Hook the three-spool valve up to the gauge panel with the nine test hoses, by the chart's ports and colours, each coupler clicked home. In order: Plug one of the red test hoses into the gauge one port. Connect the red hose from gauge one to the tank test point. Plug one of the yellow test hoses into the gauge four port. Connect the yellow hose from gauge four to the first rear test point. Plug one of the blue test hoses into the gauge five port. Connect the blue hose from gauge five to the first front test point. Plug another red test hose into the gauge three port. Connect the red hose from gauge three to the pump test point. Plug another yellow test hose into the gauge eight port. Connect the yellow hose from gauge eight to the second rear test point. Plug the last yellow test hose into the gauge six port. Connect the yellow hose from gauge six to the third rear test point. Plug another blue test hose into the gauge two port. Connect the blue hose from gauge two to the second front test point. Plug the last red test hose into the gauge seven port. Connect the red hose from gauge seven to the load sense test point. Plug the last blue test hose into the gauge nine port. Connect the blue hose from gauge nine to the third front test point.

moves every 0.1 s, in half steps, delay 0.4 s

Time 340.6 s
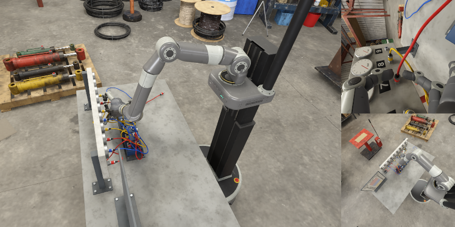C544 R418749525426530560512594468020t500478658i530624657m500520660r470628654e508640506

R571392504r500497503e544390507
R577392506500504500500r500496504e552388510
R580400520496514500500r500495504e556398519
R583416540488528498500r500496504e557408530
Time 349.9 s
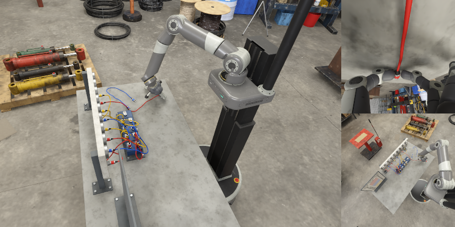C544 R502787601527584547427486567012t500481657i530625657m500516660r470624657e521638575

Rt500512493i500493506m500479486r500495504
R500502500t500517490i500493506m500473480r500493506
R500494500i500492506r500492506
R501486502t500519489i500492506m500471480r500492506
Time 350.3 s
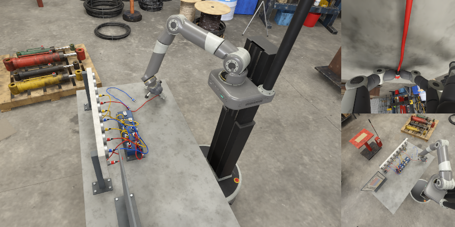C544 R502787601527584547427486567009t500482657i530625657m500514661r470624657e521638575

R501478502t500518489i500492506m500473482r500492506
R500468500t500515491i500492505m500478486r500492505
R500454500t500512493i500492505m500483491r500492505
R502444499t500510494i500492505m500486492r500492505
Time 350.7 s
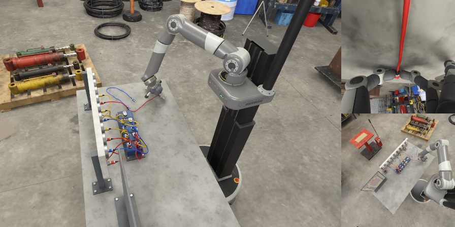C544 R502786601527584547427486567008t500482658i530616664m500513660r470617663e521637575

R500440500i500492505r500492505e520452502
R500446500i500492504r500492504
R500460500t500511494i500493503m500484491r500492504
R500476500t500510494i500495502m500486492r500492504
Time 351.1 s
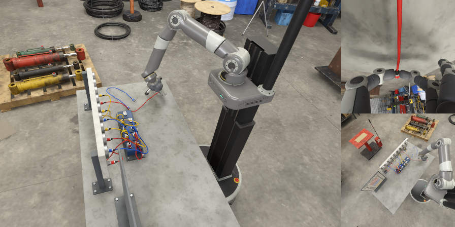C544 R502778601527584547427486567008t500482658i530607670m500513660r470607669e523631575

R500490500i500496502
hold
R500500500
hold
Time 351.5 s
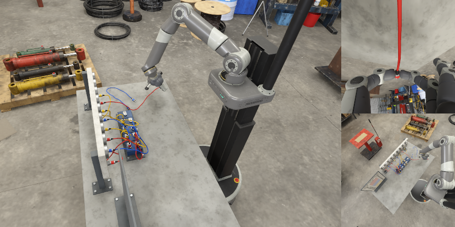C544 R502768601527584547427486567008t500482658i530597675m500513660r470598674e527621574

hold
R492478486
R478456468498502501500
R457450440491514504500t500511493m500485491r500501500
R441456419482526508500t500510494m500486492e513484505
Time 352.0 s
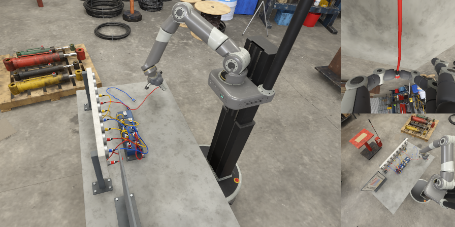C544 R502767601527584547427486567008t500482658i530594677m500513660r470594677e527620574

R438462418468528521500t500512492m500483490
R444468426459530535500t500514491m500480488
R451468432456530545500t500515490m500478486
R453470433458530549500t500517488m500475483
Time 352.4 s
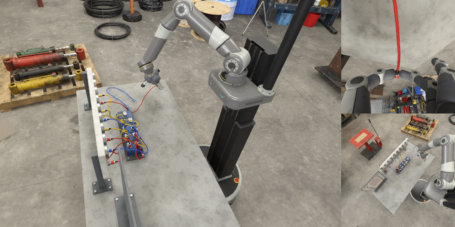C544 R495758591528587541432487572008t500482658i530594677m500513660r470594676e528616571

R451472432463530551500t500519487m500472481e574478555
R454474435467528549500m500471480e561482541
R468480451476516539500e541486524
R480486469486506528500t500520486e525492513
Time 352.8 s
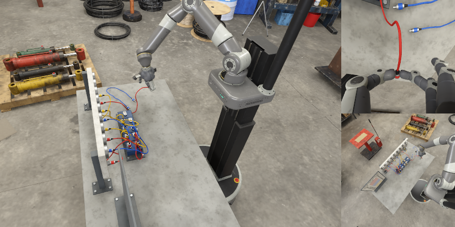C544 R483751574508599510452495588008t500482658i530594677m500513661r470595677e539610580

R485492476489502520500
R487494480491502519500
R485492480493502518500t500518487m500473481r500499500
R488496477494500516500t500519487
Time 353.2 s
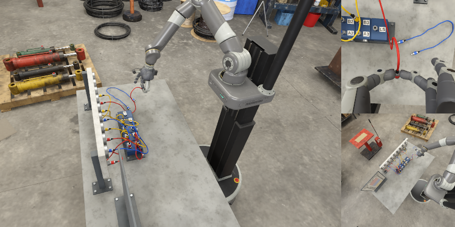C544 R473746561477597492467500594008t500482659i530594677m500513661r470595677e550605587

R488496477494500516500t500516489i500498501m500477485r500497501
R492496477494500516500t500513492i500496501m500482489r500496502e450454389
R493494479493502514500t500510493m500486492r500497501e447458377
R487486484496502515500t500511492i500499500m500484490r500499500e459472396
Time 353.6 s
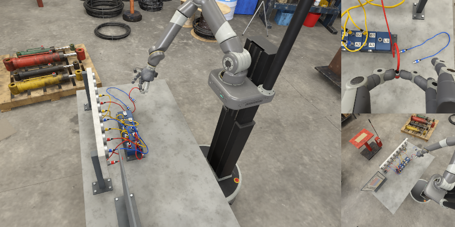C544 R470745557464592487468501595008t500482659i530594677m500513661r470594677e551602585

R484486487498500516500t500513491i500503499m500481488r500502499e476488441
R486492489497500514500t500514491m500479487r500503499e486498473
R490496487495500513500t500512492m500482489
R489496485495500513500t500510493m500486492
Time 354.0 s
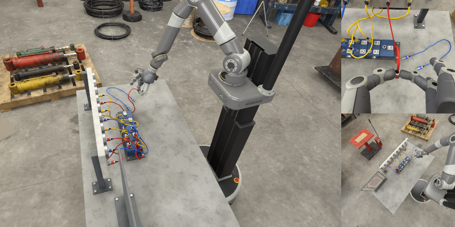C544 R468744552454587483469503595008t500482658i530590678m500513661r470590678e542595567

R490494482496500515500
R491494484497500514500
R486494478495502518500r500501500
R470490456488500532500e479530511
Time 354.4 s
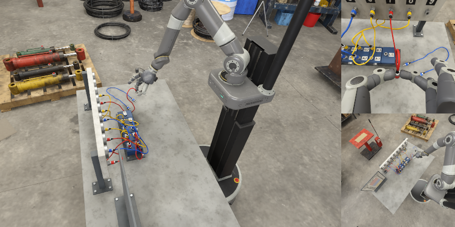C544 R465742549445581480468502595008t500482658i530593677m500513661r470593677e539594558

R458488438484500544500t500511493i500501499m500483490e473556544
R450508430487502541500t500513491m500480487e461580556
R446538432491502530500t500515490m500477485r500500499e443598535
R458564448494500516500t500517489m500475483
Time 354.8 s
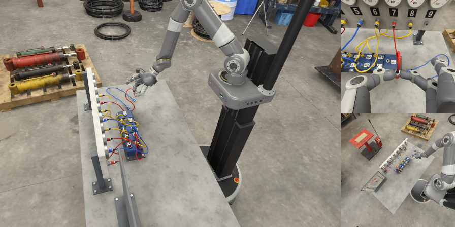C544 R461740544435572477469502595008t500482658i530593677m500513661r470594677e536595557

R475576474t500518487m500472480
R492562492499500503500t500519487m500471479
R499540498t500519486
R499520498t500519487m500472480
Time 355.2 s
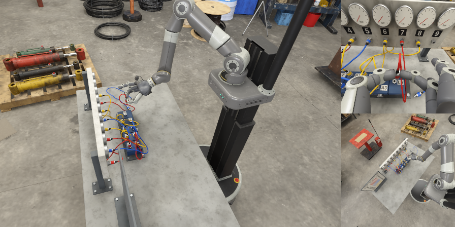C544 R450745529419552473469501595008t500482658i530594676m500513661r470594677e527610564

R499510498t500516489i500498501m500477484r500497502
Rt500512492i500494503m500481489r500494503
R500502500t500510494i500496502m500486492r500495502
Ri500499501r500499500
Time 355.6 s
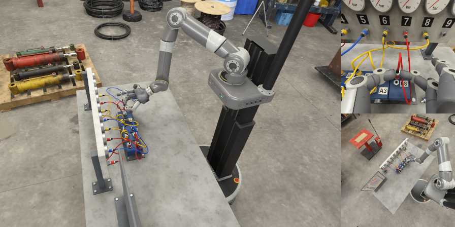C544 R448756527418550472469501595008t500482658i530594676m500513661r470594676e520625566

Ri500503499r500503499
hold
hold
R503510501501498508500
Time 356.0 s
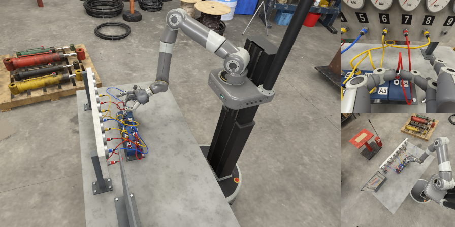C544 R447757527418551472469501595008t500482658i530590678m500513661r470589678e520627566

R506520499504496514500
R506522499t500511493i500502499m500484490r500501499
R503518501t500512492m500481488
R502514499i500501500m500482489
R500510500t500510494i500499500m500486492r500499500
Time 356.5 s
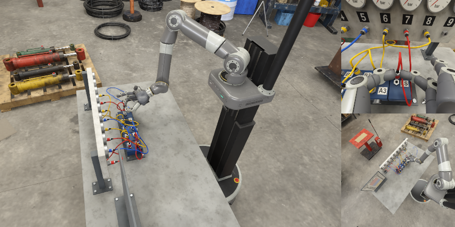C544 R448759527417548472468499595008t500482658i530593677m500513661r470593677e520628567

R500510500i500499500r500500501
R500508500
R502506499i500501500r500501500
R500506500e496508495
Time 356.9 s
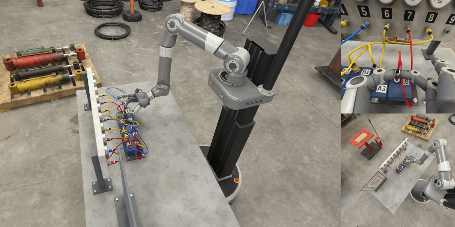C544 R448762527416546472467498594008t500482658i530594677m500513661r470594676e518634569

R500510500e496510495
R500512500500500500500t500511492m500483489e497510497
R500512500t500513491m500480487
R500510500t500515490m500477485
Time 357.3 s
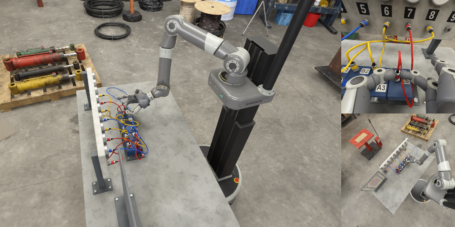C544 R448764527416546472467498594008t500482658i530594677m500513661r470594677e518636569

Rt500516489m500474482
Rt500518488m500472480
Rt500519487m500470478
hold
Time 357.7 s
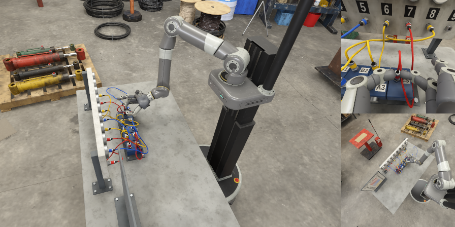C544 R448765527416545471467498594008t500483658i530594677m500514661r470594677e517637568

Rt500514491m500477485
R500506500t500505497m500491496
R500502500t500499500m500501500
R500500500t500498500m500502500
R499498498t500496500m500504500
R491494495499502494500
R484492494498502490500t500499500i500510495m500503500r500510495
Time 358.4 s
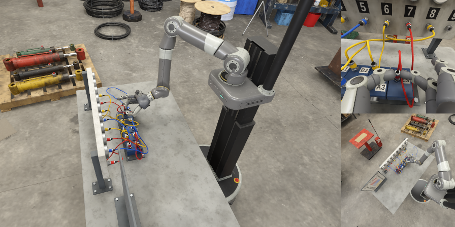C544 R448765527416546471467498594008t500482658i530594677m500513661r470594677e517637568

R488494497499502494500t500501500i500517491m500501499r500519490
Ri500521487r500523486
Ri500519487
Rt500505500i500516488m500495499r500514489
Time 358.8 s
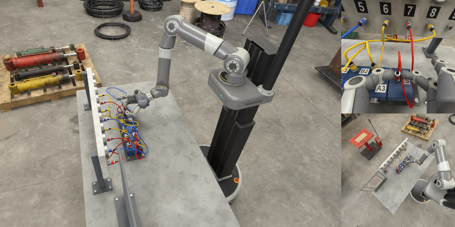C544 R447764527417548472468499595014t500479658i530594677m500517661r470594676e517636567

Rm500494499
hold
Rt500504500m500495500
Rt500499500m500499500
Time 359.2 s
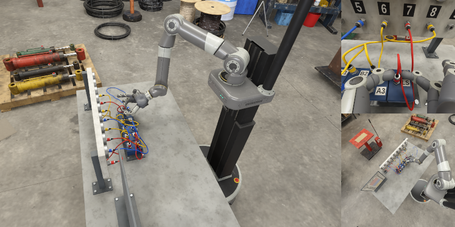C544 R446764527418550472468500595014t500480658i530617663m500517661r470617663e517634566

Rt500505497i500498502m500490495r500499501
Rt500512493i500495505m500481488r500495504
Rt500517489i500491507m500474481r500491507
Rt500517489i500491507m500474481r500491507
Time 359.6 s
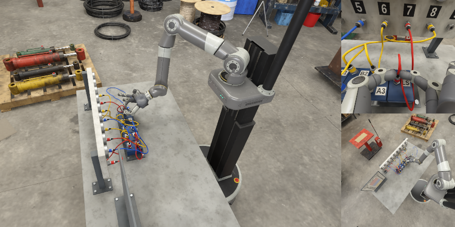C544 R446764527418550472468500595004t500485658i530625657m500512660r470624658e517634566

R500504500t500518488i500492506m500472480r500492506
R502510499i500492505r500492505
R503514501i500492505r500492505
R503518503i500492505r500492505
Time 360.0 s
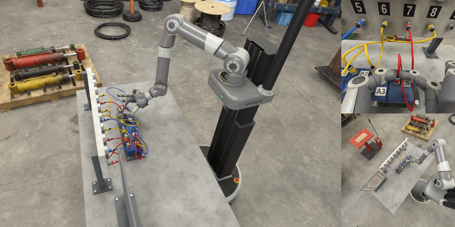C544 R446764527418549472468500595002t500486657i530618663m500510659r470618663e517634566

R503520503i500492505r500492505
R503522503i500492505r500492505
R503524503i500492504r500492504
R501520502
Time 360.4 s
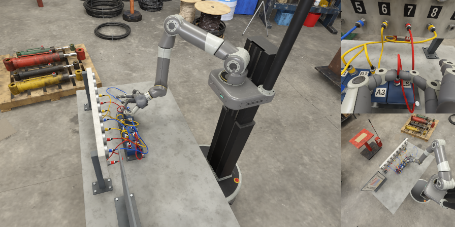C544 R445764526417549472468500595001t500486657i530608669m500510659r470608669e517635566

hold
Rt500517490i500496501r500496501
hold
hold
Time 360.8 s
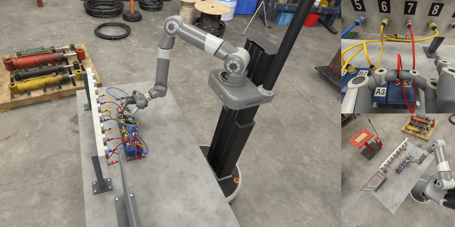C544 R445766526417549472468500595001t500486656i530599674m500510658r470599675e517636566

R503512503
R503506503
R503500503
R503494503
hold
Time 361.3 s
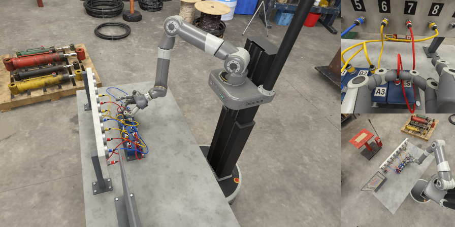C544 R445766526417549472468500595001t500486656i530594676m500510658r470594676e517636566

hold
Ri500501500r500501500
Rt500512493i500508496m500480487r500509496
Rt500501498i500520490m500496496r500520490
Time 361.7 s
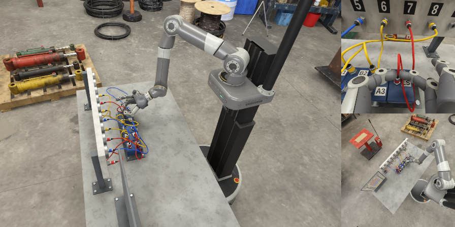C544 R446765526418550472468500595001t500486657i530594676m500510659r470594676e517635566

Rt500493501i500524486m500508500r500523486
Rt500492501i500519488m500510501r500522485
Rt500492501i500511491m500511501r500512491
Rt500496500i500508493m500506501r500508493
Rt500499500m500501500
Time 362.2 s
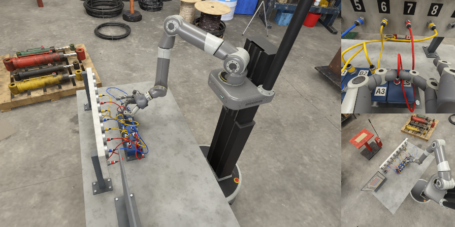C544 R446765526418549472468500595001t500485657i530602673m500510659r470602673e517635566

R503496501m500499500r500502498
R518478505r500504496
R530460509498500496500
R532442508487498480500e536412502
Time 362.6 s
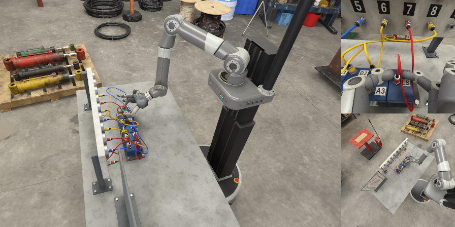C544 R446765527418549473468500595019t500478658i530620661m500521660r470623658e517635566

R527432501474496461500r500503497
R520436500476498456500
R513448501483500461500
R507454497485500465500e561460550
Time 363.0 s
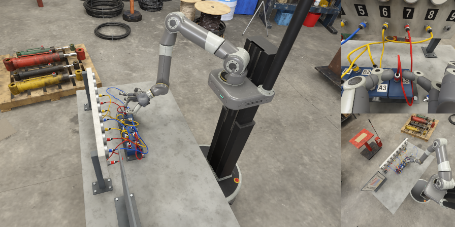C544 R449760528418550472468501595018t500478658i530623659m500520660r470622660e519629567

R504466498490498476500r500503497e552486560
R501482506496498491500
hold
Rr500503497
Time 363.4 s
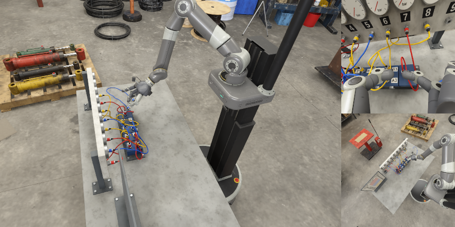C544 R455747527435566462472525593018t500478658i530623659m500520660r470621660e531609569

hold
Rr500503497
Rr500503497
R502500499r500503497 B501500500
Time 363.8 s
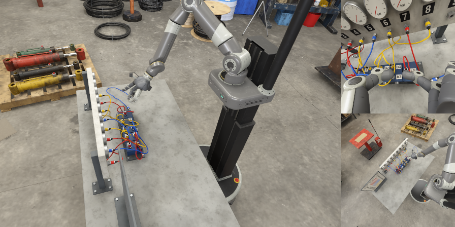C544 R455743527442570459475532591018t500478658i530623659m500520660r470620661e538607576

R505500502r500507494 B503500500
R511500504 B505500500
R513500505r500507494 B507500500
R516500506 B509500500
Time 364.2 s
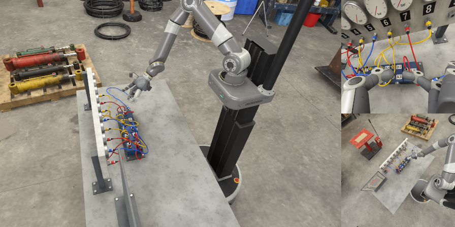C544 R455743527442570459474532591018t500478658i530623659m500520660r470618663e538607577

R519502509 B511500500
R523502508 B512500500
R524500509 B513500500
R526500510 B514500500
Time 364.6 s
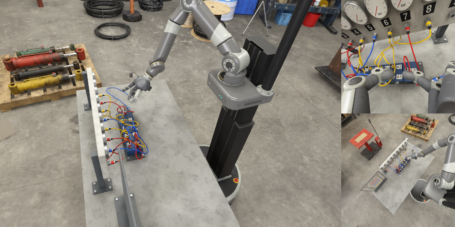C544 R455743527442570459474532591018t500478658i530623659m500520660r470624658e537607576

R529500511 B515500500
R527500512 B515500500
R529500511 B516500500
R529500511 B516500500
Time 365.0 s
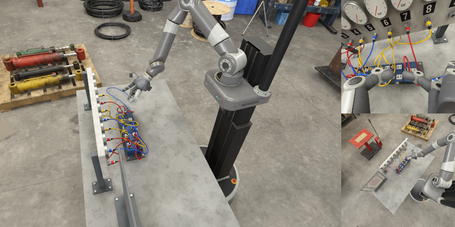C544 R455743527442570459474532591018t500478658i530623659m500520660r470625657e534605576

R528500510499500498500 B515500501
R526500510 B515500501
R526500510e509492500 B514500500
R524500509e506492499 B513500500
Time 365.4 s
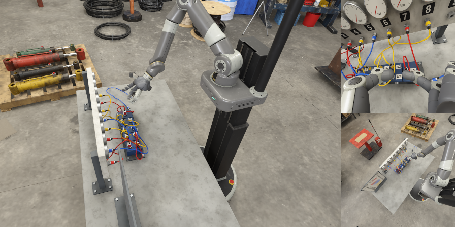C544 R455743528442570459474532591018t500478658i530623659m500520660r470625657e531604575

R521500508e509496505 B512500500
R520500506 B511500500
R516500506 B509500500
R513500505 B507500500
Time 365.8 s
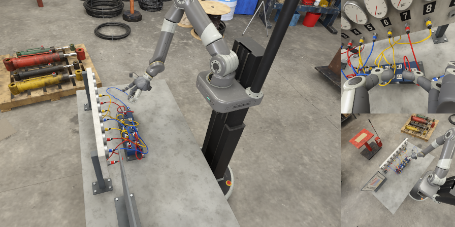C544 R455743527442571459474532591018t500478658i530623659m500520660r470625657e528602574

R511500504 B505500500
hold
R503500501
hold
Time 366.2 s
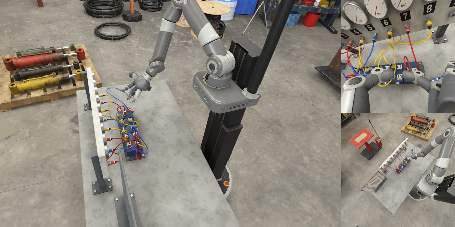C544 R455743527442571459475532591018t500478658i530623659m500520660r470625657e525601573

hold
hold
R496492521500498500500
R492484541505492502500
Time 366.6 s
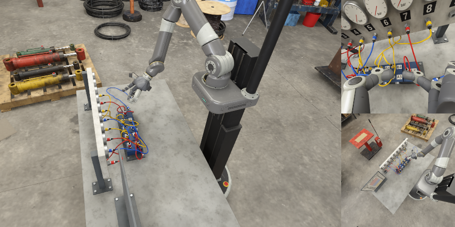C544 R455743527442571459474532591018t500478658i530623659m500520660r470625657e525601573

R491488545521470508500
R490496537537448515500
R490500526545436518500
R494500520545432518500
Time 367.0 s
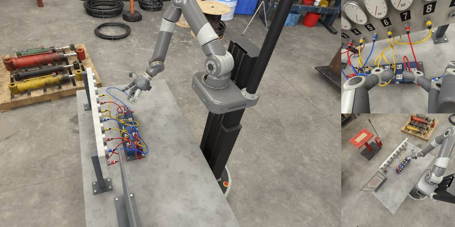C544 R455742529443571458474532591018t500478658i530623659m500520660r470625657e526601574

R496498515540432517500
R496500515538430518500
R493500514536428517500
R493500514534428518500
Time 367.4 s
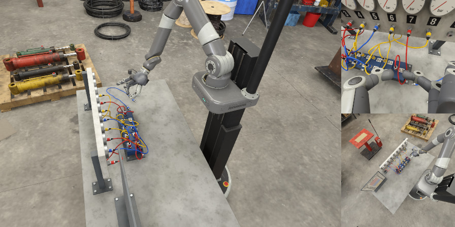C544 R453741537450575457442507581018t500478658i530623659m500520660r470625657e527598571

R496500515530428518500
R496500515528426519500e480504480
R496500515525426517500e484506487
R495500513523426518500e484508489
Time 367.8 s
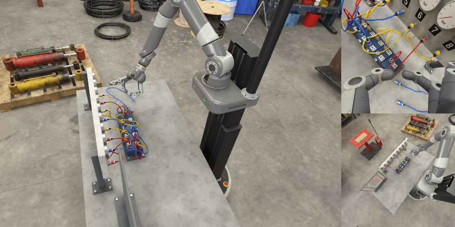C544 R452741541462582457410477537018t500478658i530623659m500520660r470625657e522596563

R495500513521424517500e485510491
R495500513518424516500e485512496
R496500515516424517500e485514500
R496500515512422519500e484514498
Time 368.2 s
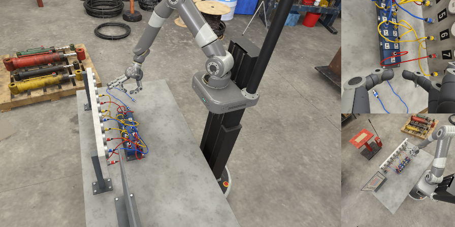C544 R452741544474586457411462477018t500478658i530623659m500520660r470625657e518596559

R495500513510422518500e477516488
R495502513507422517500e470518476
R492502512505422515500e471520478
R493500514503422516500e473520483
